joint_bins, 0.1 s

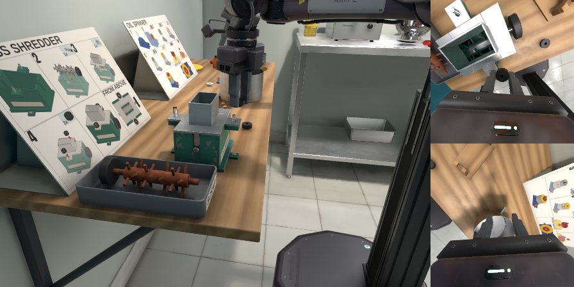R joints -5 2 -8 106 -6 -79 119, 493 -161 197, 37 6 -93, 90 -28 34, 42. L joints -10 5 -16 104 46 -93 126, 376 201 134, 0 0 -100, -42 -91 0, 28. Torso joints 946. Base. Camera 239 874 351, 25 -87 -43, -96 -28 1

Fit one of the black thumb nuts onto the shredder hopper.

128 128 128 128 128 128 128 98 130 128 131 126 136 128 138 39 128 128 128 128
